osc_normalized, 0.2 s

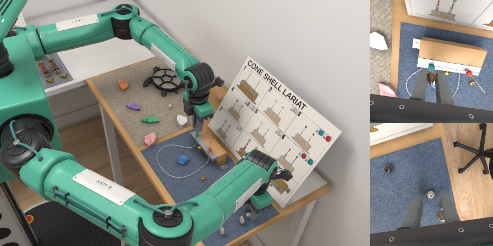R 601 -452 30, 0 0 -100, 1 -100 0, 32. L 581 -132 105, 1 0 -100, 9 -100 0, 15. Base. Camera 147 -953 1025, 31 65 -70, 91 -42 1

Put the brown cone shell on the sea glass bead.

[0.000, 0.000, 0.000, 0.000, 0.000, 0.000, 0.43, -0.006, -0.003, -0.093, 0.000, 0.000, 0.000, 1.00, 0.000, 0.000, 0.000]
